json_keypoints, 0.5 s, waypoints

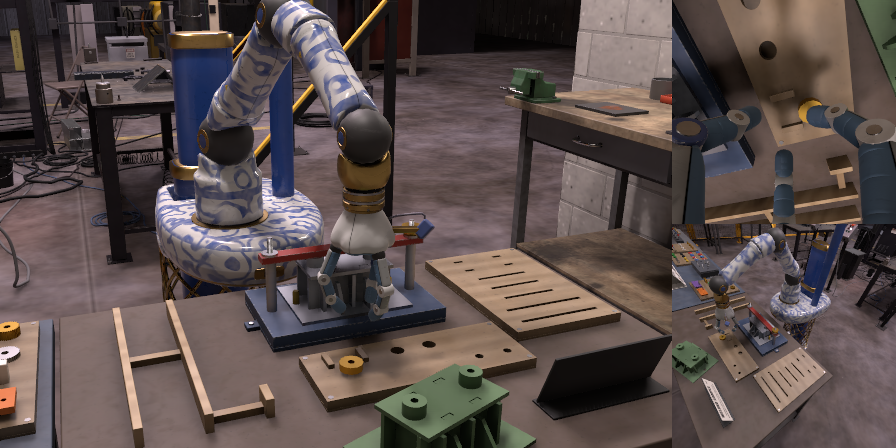R 580 85 931, -1 0 -100, 69 -73 0, 46, tips 0 -31 146, 27 16 147, -27 16 147. Base. Camera 1465 -283 1388, -89 33 -33, 35 94 0
{"arm": {"points": [580.2, 85.6, 1050.7, 557.0, 109.4, 930.7, 602.2, 61.5, 930.6], "thumb": [0.0, -30.9, 146.2], "index": [26.7, 15.6, 146.7], "middle": [-26.9, 15.5, 146.7]}, "base": [0.0, 0.0, 0.000]}

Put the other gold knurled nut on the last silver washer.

{"arm": {"points": [609.9, 57.4, 1015.4, 582.0, 74.3, 895.3, 638.4, 40.4, 895.5], "thumb": [0.0, -30.9, 145.9], "index": [26.6, 15.5, 146.8], "middle": [-26.9, 16.2, 146.4]}, "base": [0.0, -0.1, 0.000]}
